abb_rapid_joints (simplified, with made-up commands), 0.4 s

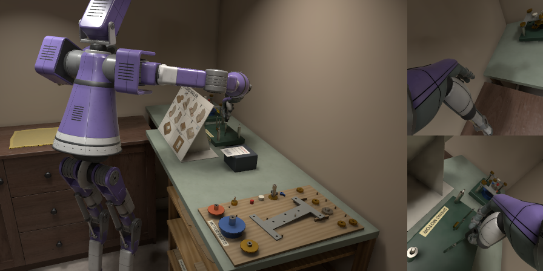R joints 92 81 -95 75 128 -52 -66, 450 -466 128, 3 1 -100, 73 68 3, 7, tips 15 36 124, 24 59 125, 6 57 125, -10 43 55. L joints 69 43 -41 117 44 -99 48, 496 175 245, 0 0 -100, -100 0 0, 96, tips 15 12 123, 21 -106 124, 4 -106 125, -13 -107 122. Torso joints 513. Base. Camera -1165 -875 725, 87 29 -39, 33 -94 4
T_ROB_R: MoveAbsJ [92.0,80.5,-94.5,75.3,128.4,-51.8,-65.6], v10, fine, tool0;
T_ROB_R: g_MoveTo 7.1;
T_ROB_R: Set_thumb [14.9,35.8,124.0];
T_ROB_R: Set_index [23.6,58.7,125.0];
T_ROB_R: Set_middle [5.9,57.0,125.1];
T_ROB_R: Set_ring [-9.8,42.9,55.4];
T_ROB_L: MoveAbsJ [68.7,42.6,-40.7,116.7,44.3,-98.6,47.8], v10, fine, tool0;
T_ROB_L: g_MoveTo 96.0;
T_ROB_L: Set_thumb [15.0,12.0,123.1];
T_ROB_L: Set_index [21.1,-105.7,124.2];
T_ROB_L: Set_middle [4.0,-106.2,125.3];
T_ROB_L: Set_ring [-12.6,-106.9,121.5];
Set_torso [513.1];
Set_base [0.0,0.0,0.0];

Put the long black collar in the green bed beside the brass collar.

T_ROB_R: MoveAbsJ [90.5,80.0,-94.6,74.5,129.4,-50.8,-67.0], v30, fine, tool0;
T_ROB_R: g_MoveTo 0.0;
T_ROB_R: Set_thumb [15.0,45.8,121.0];
T_ROB_R: Set_index [22.6,53.8,123.4];
T_ROB_R: Set_middle [5.9,52.6,123.0];
T_ROB_R: Set_ring [-9.8,43.0,55.4];
Set_base [0.1,-0.1,0.0];
